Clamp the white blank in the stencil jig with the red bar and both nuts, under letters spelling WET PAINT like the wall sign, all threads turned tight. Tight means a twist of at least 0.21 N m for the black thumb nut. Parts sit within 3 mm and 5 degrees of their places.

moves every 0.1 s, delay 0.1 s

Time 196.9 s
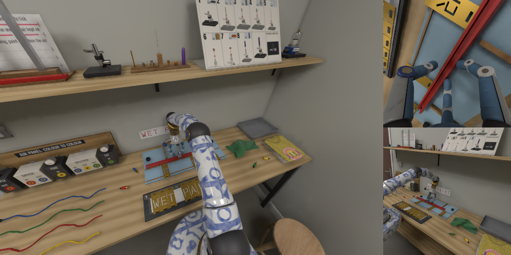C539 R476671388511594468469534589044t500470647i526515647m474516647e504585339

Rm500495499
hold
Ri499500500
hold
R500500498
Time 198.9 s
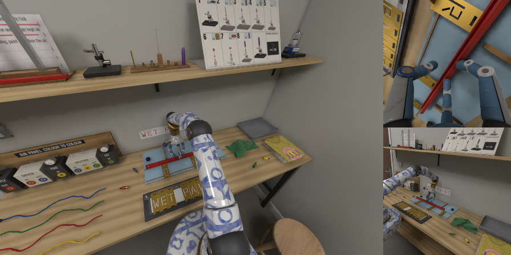C539 R477668385511594468469534589043t500470647i525514646m475515646e506581338

R502499495
R501500496
R501501496
R501501497i501501501
Rm499499501
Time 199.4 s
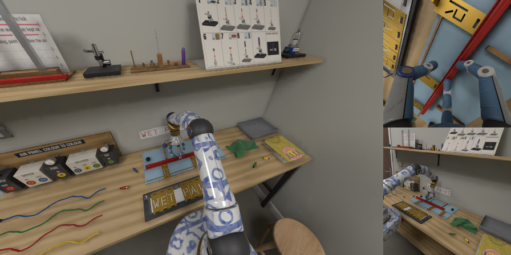C539 R478668383511594468469533589043t500470647i525515646m475515646e506578336

hold
Ri502500501
Rm498499501
R501502497i502500500
R502501496
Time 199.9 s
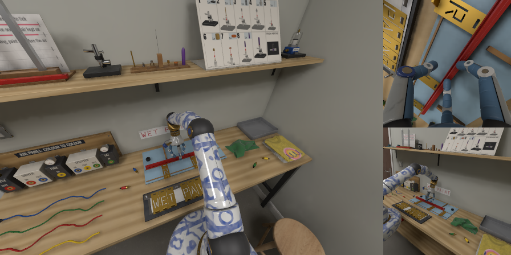C539 R478668383511594468469533589043t500470647i525515647m475515646e507578336

R502502495i503500500
R502502495
R502502495
R502503495m497501501
Rm497502502
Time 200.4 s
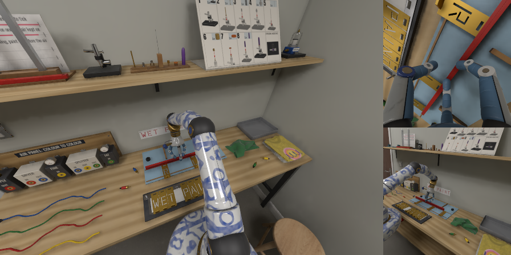C539 R478667381511594468469533589042t500470647i526514646m475513646e507576335

Ri502502502
Ri502503502
Rm497504502
Ri502504502m497505502
R501502498
R502502496i502505502m497506502
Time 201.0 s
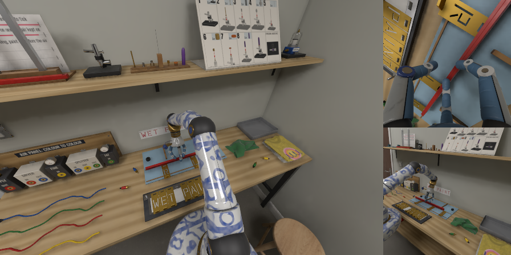C539 R479667380511594468469534589042t500470647i526513646m475512646e508575335

R503503495m497506501
R503503495
R502502495i502504501m496506501
R502502495
R502502495
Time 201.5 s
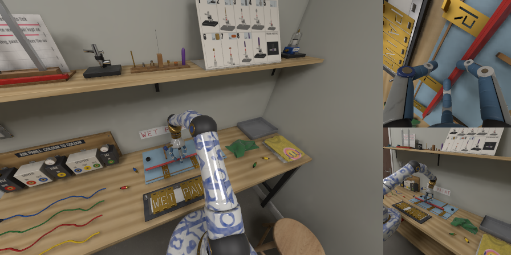C539 R480668377511594468469534589044t500470647i526515647m474515647e509573334

R502501496
R501500496i501502500
R501499496i500500499m499501500
R501496498i499498499
R501494499m501499499
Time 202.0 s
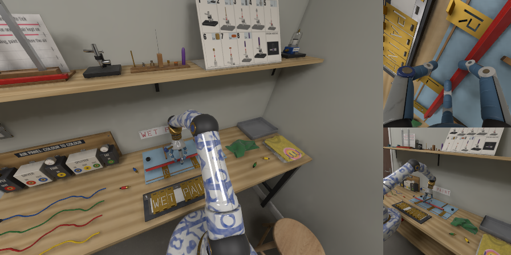C539 R480668375511594468469534589048t500470647i527518648m471518648e509571332

R500493500i499498500m502498499
R499493501m502497499
hold
R500499501
hold
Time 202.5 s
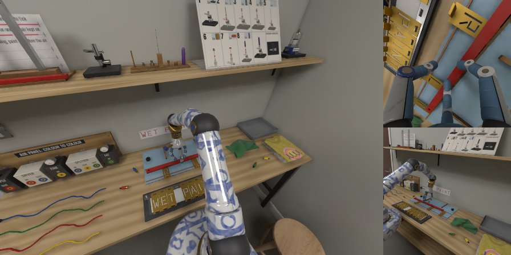C539 R480665374511594468469534589045t500470647i526515647m473516646e509569331

hold
R499501503505500502500t500497500i502501500m498501500
R498502506510500504500t500496500i504502500m497502500
R498502506512499504500
R498504507513499504500
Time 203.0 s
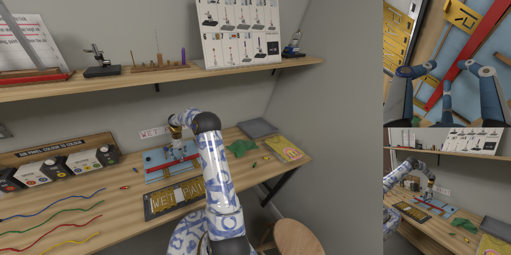C539 R480666377507597477468524592049t500467647i528516647m472516646e510567330

R498505508513500504500
R499506507512500504500
R499506505509499504500
R499504503506499503500
R499503502504500501500
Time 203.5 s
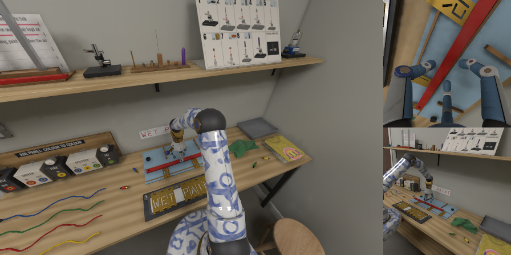C539 R479668381501600496466504594052t500466647i530517647m470517646e512561324

hold
hold
R500500500
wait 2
R500506500500499501500
R499512500
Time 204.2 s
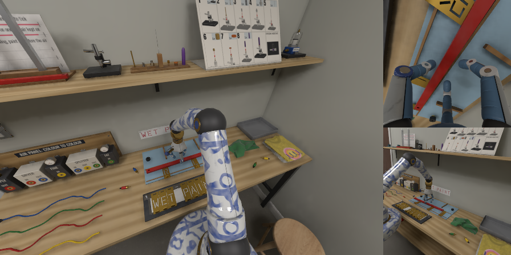C539 R478669381500600500466500594052t500466647i530517647m470517646e512560324

R499512500500499500500
R500510499
hold
R501501500
Rt500503500i497498500m502499500
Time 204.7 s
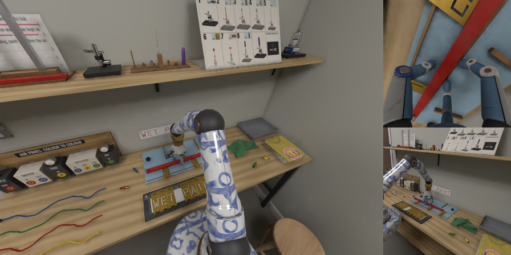C539 R478675381500600500464500593052t500466647i530517647m470517646e512562326

R500500500t500505500i495497500m504497500
Rt500505500
Rt500505500i495497500m504498500
Rt500505500i495497500m504498500
Rt500505500i495497500m504498500
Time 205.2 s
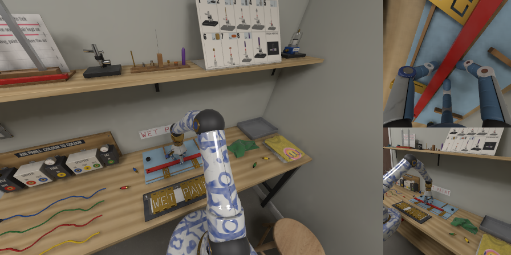C539 R478675381500600500465500593042t500472647i525514647m474515646e512562326

Rt500505500i495497500m504498500
Rt500500499i495497500m504498500
Rt500499499i494497499m504497500
Ri494496499m500499500
Ri494496499m499500500
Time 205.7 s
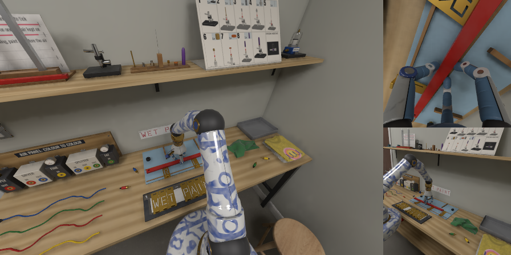C539 R478675381500600500465500593032t500473647i519512647m480512647e512562326

hold
Ri495496500
Rt500501500i495496499
Ri495496499
Rt500501500
Rt500506498i494495497m506497498
Rt500510496i490493494m511494495
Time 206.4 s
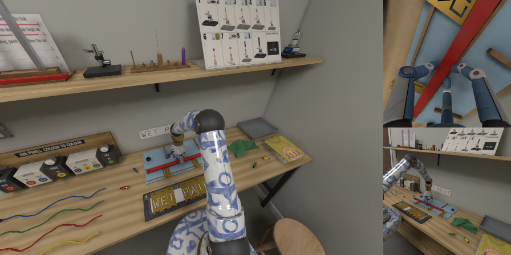C539 R478675381500600500465500593030t500472647i513509647m479512647e512562326

Rt500513495i487490492m514492494
Rm509494495
Rt500513496i492490494m505495498
Rt500512496i494489495m502495499
Ri491491493m505495497
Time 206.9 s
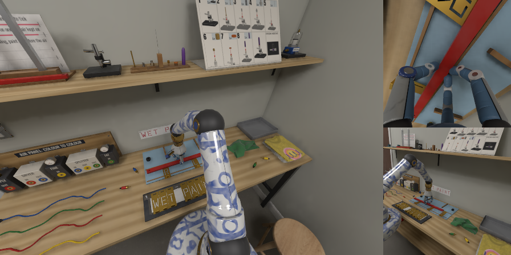C539 R478675381500600500464500593019t500474646i508508645m488509643e512563326

hold
R500498500
R500496500
R500492500
R500489500i494490495m503496498
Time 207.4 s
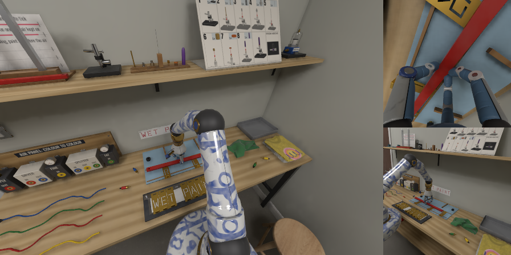C539 R478674381500600500464500593017t500474647i505509644m490508643e512562326

R500488500
R500488500i496490496
R500491500
R500494500
hold
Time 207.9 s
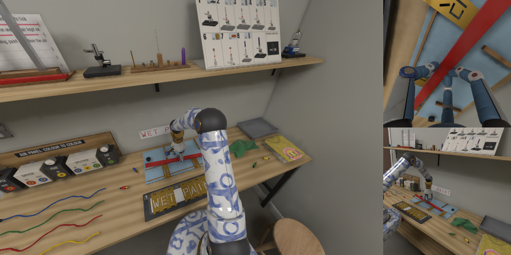C539 R478669381500600500465500594017t500473647i505509644m490508643e512560323

hold
hold
R500488498i497489496m502496498
R501478494
R503476480501499499500
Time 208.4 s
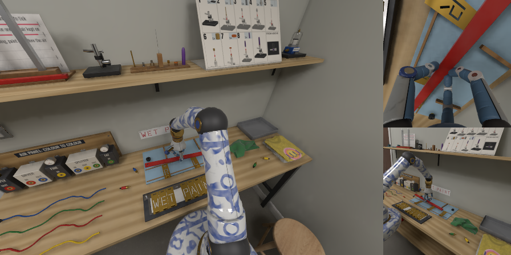C539 R478665380500600500464500593017t500473647i505509644m490508643e513559322

R504480466501499498500
R504487456501499497500
R505495452500498497500
R505502453500498497500e502484474
R505506458500499497500e501489479
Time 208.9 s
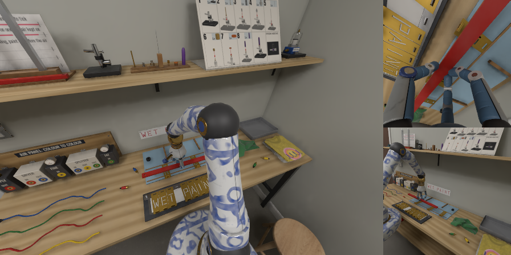C539 R480658362503600502462499592017t500473647i505508644m490508642e514547306

R504511469500498497500t500513495i497488496
R502513480500498497500
R501509490
R501503496
R500500499m501495499
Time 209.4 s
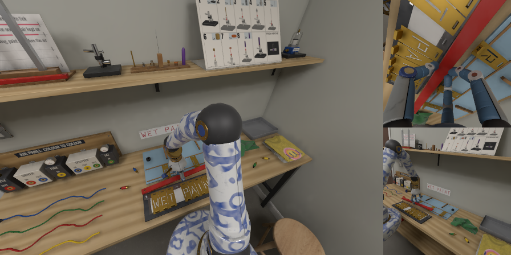C539 R482664347508600504460500591017t500473647i506508644m490508642e513544300

hold
hold
hold
hold
R501499499
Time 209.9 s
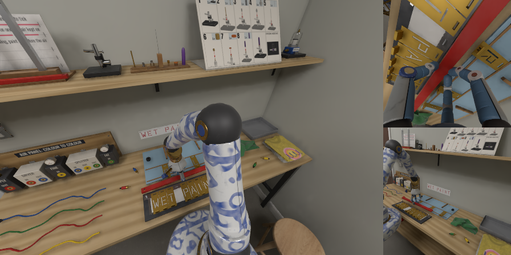C539 R482664347508600503460500591017t500473647i506508644m490508643e512544300

R502500497
R502500495499501501500
R503499493499501502500i498487496m501496499
R504499492499501503500
R504499492499501503500
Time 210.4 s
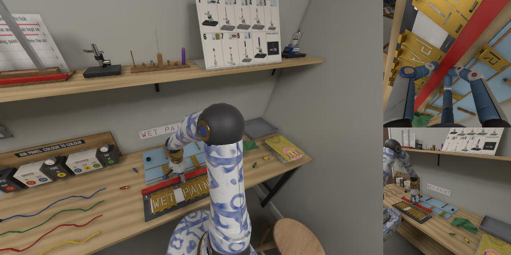C539 R483665345506600502460500592017t500473647i506508644m490508643e513543299

R503499493499501502500
R502499495499501502500
R501499497
R500499498
hold
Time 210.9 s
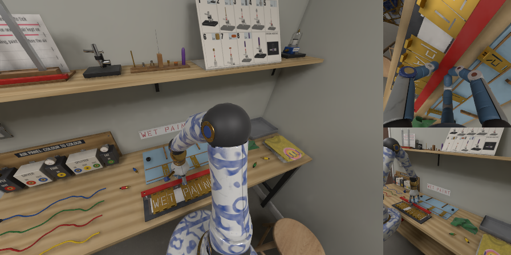C539 R484665342502600501462500592017t500473647i506508645m490508643e515542297

R500499500
hold
hold
R500499500500500499500
R500499500500501498500m500496499
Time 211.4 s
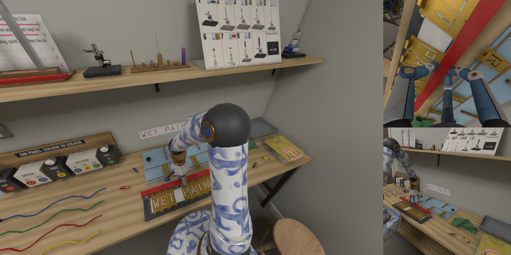C539 R484665342502600501462500592017t500473647i506508645m490508643e515542297

R500500500501501498500
R500500500501501498500
R501501500501501498500
R500501500501500498500
R500501500
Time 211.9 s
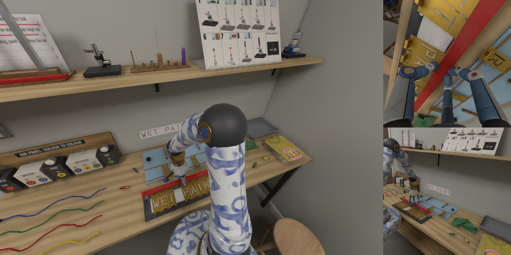C539 R484665342506600502463500593017t500473647i506508645m490508643e514542297

R500500500500500499500
R500500500
hold
hold
Rt500514494m499496499
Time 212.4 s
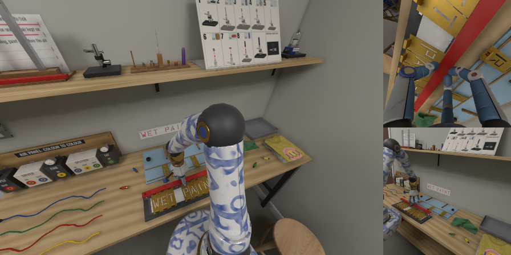C539 R484666342507600503463500593017t500473647i506508645m490508643e513543298

hold
hold
hold
R500501500500501500500
R500503500
R500503499
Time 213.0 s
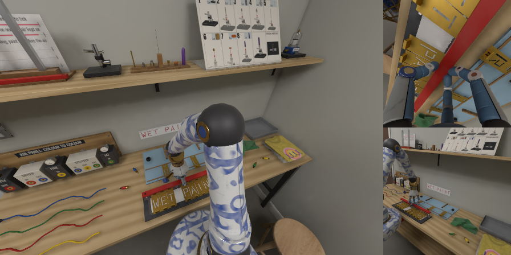C539 R484666342507600503464500593017t500473647i506508644m490508643e513543298

R500504499
R501504500
R501504501
R500504500
R500504500
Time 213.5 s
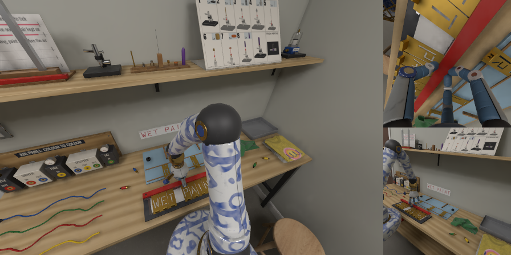C539 R484669342507600503464500593017t500473647i506508645m490508643e512544300

R500504500
R500503500
hold
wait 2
R500500499m498495500
R500501498
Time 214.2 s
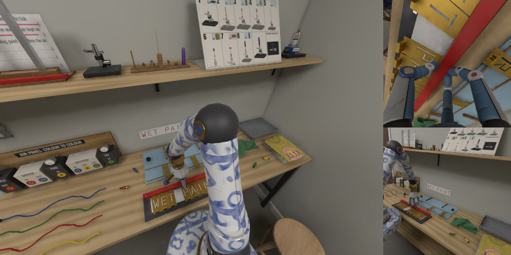C539 R484671342507600503464500593017t500473647i506508645m490508643e511545302

R501502499
R501502500
R501502500
R501502500
R500502501
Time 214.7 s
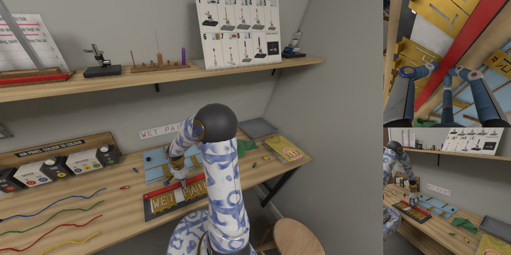C539 R484673342507600503464500593018t500473647i506508645m489508643e511545303

R499502500
R499501499
R500500499
hold
hold
R501499500
